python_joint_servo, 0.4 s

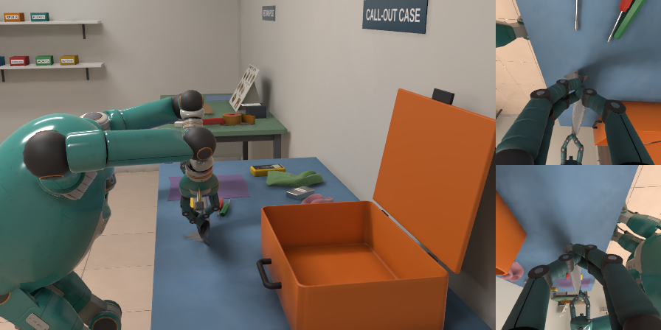R joints 82 120 -49 111 -41 78 16, 403 -353 942, 0 47 -88, -100 0 0, 0, tips 0 -4 144, 12 -1 146, -12 4 147. L joints 120 53 -61 117 -77 78 93, 411 -32 941, 0 -39 -92, 100 0 0, 0, tips 0 3 146, 12 -4 146, -12 -4 147. Torso joints 342. Base. Camera 347 -1591 1419, 13 95 -27, 99 -14 -1
right.servo_j([1.434, 2.090, -0.862, 1.933, -0.707, 1.362, 0.272])
right.gripper.move(0.000)
right.move_thumb(0.000, -0.004, 0.144)
right.move_index(0.012, -0.001, 0.146)
right.move_middle(-0.012, 0.004, 0.147)
left.servo_j([2.094, 0.932, -1.067, 2.036, -1.341, 1.354, 1.615])
left.gripper.move(0.000)
left.move_thumb(0.000, 0.003, 0.146)
left.move_index(0.012, -0.004, 0.146)
left.move_middle(-0.012, -0.004, 0.147)
torso.move(0.342)
base.move(0.000, 0.000, 0.000)

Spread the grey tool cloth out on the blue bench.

right.servo_j([1.405, 1.972, -0.838, 1.884, -0.830, 1.355, 0.324])
right.move_thumb(0.000, 0.018, 0.130)
right.move_index(0.012, -0.019, 0.135)
right.move_middle(-0.012, -0.016, 0.136)
left.servo_j([2.060, 0.894, -1.114, 1.946, -1.393, 1.357, 1.543])
left.move_thumb(0.000, -0.024, 0.128)
left.move_index(0.012, 0.016, 0.135)
left.move_middle(-0.012, 0.019, 0.135)
